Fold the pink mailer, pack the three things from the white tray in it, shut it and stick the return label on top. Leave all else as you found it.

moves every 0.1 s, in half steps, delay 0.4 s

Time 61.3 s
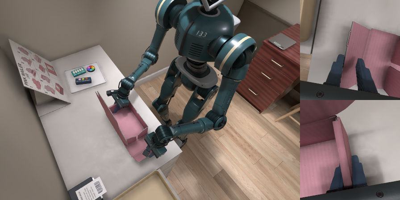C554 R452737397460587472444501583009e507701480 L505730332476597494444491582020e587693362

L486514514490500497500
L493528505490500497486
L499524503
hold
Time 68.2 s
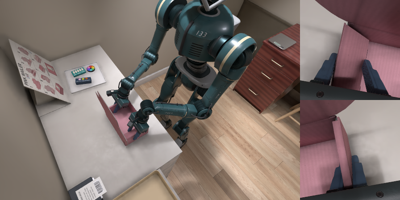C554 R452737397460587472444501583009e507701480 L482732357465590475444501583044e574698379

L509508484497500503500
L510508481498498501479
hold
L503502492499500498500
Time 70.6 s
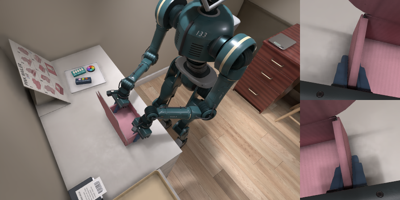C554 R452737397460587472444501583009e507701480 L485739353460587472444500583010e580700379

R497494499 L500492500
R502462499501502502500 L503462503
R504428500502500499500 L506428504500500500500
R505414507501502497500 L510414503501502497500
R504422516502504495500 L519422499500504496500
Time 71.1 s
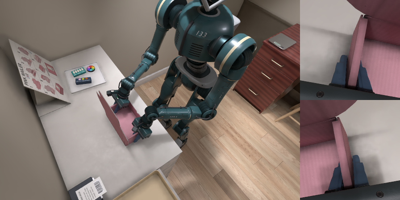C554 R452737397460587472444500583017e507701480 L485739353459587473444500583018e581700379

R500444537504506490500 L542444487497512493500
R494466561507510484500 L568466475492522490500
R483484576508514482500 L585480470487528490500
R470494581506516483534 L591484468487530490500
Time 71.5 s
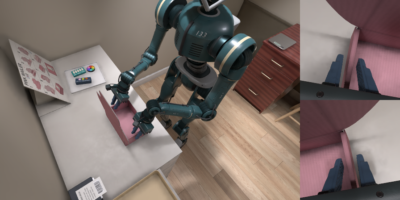C554 R453723398460588474445500584026e506700478 L487725354460588473445500583027e580699377

R450502580505516485500 L590486466488530492500
R432506579506514487500 L584488467488528492500
R414510577506514489500 L552492479491518495500
R402516578505516491500
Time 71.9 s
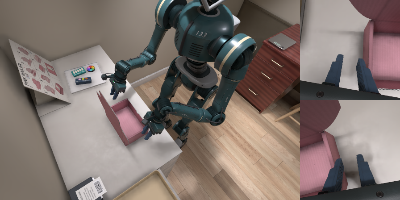C554 R451716411469593480452502588026e504700480 L502717349461588473459510591027e589698371

R397518576506516493500
R398516575506514493500 L498502501
R398514575504514494500
R398514575504514494500
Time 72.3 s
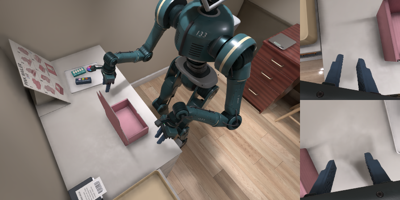C554 R436717428476596487462503592059e497698485 L516715343461588474476518595027e607694363

R397516576506514493500
R405514570505514496500
R442508544504510499500
hold
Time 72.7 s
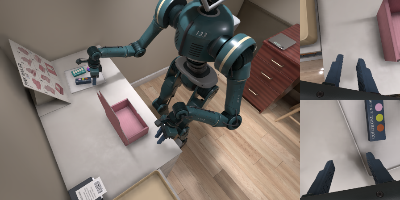C554 R413721445480598492472502596060e486692489 L516715343461588474475518595027e607694363

R498500501
hold
hold
hold
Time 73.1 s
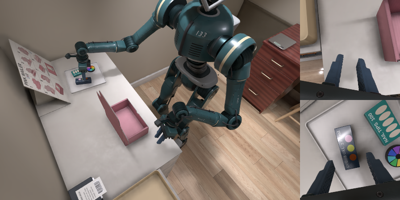C554 R397723456483599496480500598060e475684490 L516715343461588473475518595027e607694363

hold
R502500499
hold
R502500499
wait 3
R488532496500498500500
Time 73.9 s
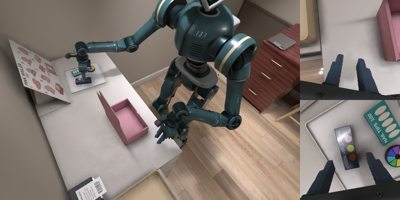C554 R398723456483598497480500598060e475684490 L516715343461588474475518595027e607694363

R477564492
R482566492500498500500
R490548496
R495526498
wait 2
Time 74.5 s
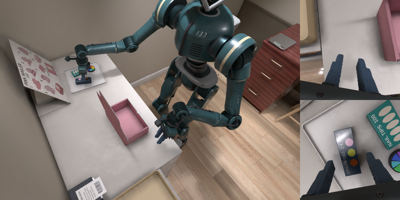C554 R395730455483598497479500598060e474683488 L516715343461588474475518595027e607694363

R500500500500500500460
R500500500500500500460
R500500500500500500460
R500500500500500500460
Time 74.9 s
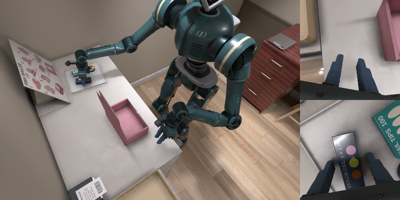C554 R394736455483598497479500598060e473682486 L516715343461588474475518595027e607694363

R500500500500500500463
hold
hold
hold
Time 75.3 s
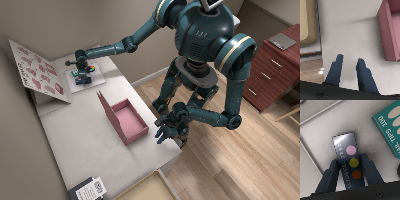C554 R394736455483598497479500598037e473682486 L516715343461588474475518595027e607694363

R509470494500498500500
R520442486498498501500
R541442473497496503500
R561460459497492503500
R578474447497490503500
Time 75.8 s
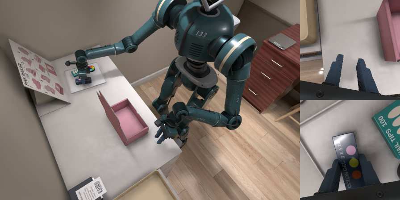C554 R394736455483598497479500598035e473682486 L516715343461588474475518595027e607694363

R589478441497488503500
R594482439496488506500
R592482440496488506500
R592482438495488504500
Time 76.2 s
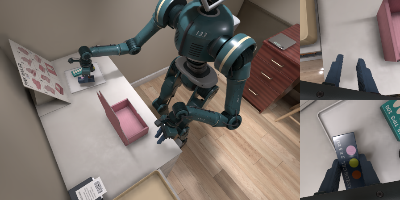C554 R404725448480598494474501597035e478687488 L516715343461588474475518595027e607694363

R592480438495488504500
R590482439498488505500
R589482437498488505500
R587484431497488503500
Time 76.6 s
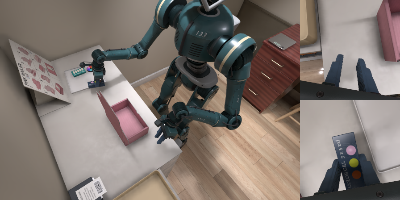C554 R424721435477597489466502594035e489694487 L516715343461588474475518595027e607694363

R582486424497490503500
R575488418498490501500
R570490412502490499500e513492445
R564492406504492499500
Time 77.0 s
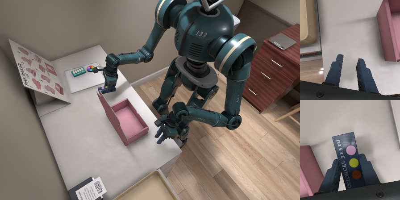C554 R443717422474595485458503591035e499698484 L516715343461588474475518595027e607694363

R561494398504492499500
R557496395503492497500
R557496394503492497500
R555502401503494497500
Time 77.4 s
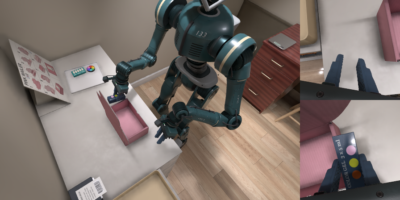C554 R459714403475595484451502587035e504698474 L516715343461588473475518595027e607694363

R548514414503494497500e497466443
R530542441502496495500e478474472
R510572470503498492500e476486493
R501594491504498490500e489496500
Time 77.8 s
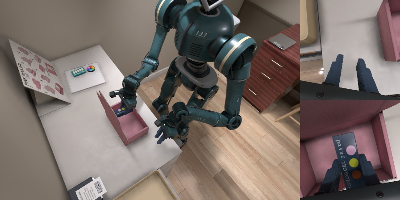C554 R471713381477596486447500585035e507693456 L516715343461588473475518595027e607694363

R498598501504500490500e499500498
R499574503
R499542503
R499518503500500500500
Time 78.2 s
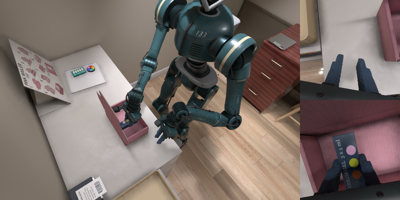C554 R477724370482598489445499583035e504687448 L516715343461588473475518595027e607694363

hold
hold
hold
R499512503500500500516
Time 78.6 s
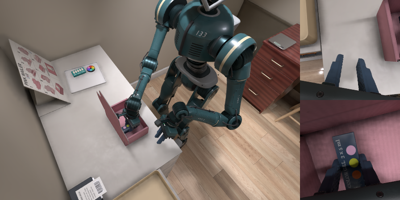C554 R477736369485598490445500583035e505687448 L516715343461588473475518595027e607694363

hold
hold
hold
R501492502
R501458502497500503500
